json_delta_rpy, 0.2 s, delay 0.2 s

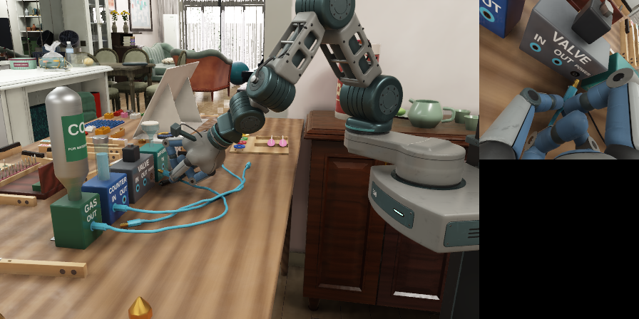R 629 -155 37, 61 -39 -68, -54 -84 0, 0, tips 0 -4 153, 21 0 125, 0 15 160, 23 0 99. Base. Camera 616 820 380, -14 -95 -29, -99 15 0

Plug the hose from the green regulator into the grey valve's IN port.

{"arm": {"position": {"x": 5.2, "y": 11.5, "z": -1.2}, "rotation": {"roll": 0.6, "pitch": 1.4, "yaw": 2.3}}}
